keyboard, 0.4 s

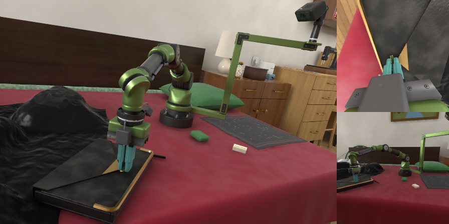R -64 327 561, 0 100 1, -98 0 21, 8. Camera 382, 4 28 96, 99 -15 0

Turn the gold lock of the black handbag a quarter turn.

> q1 z12
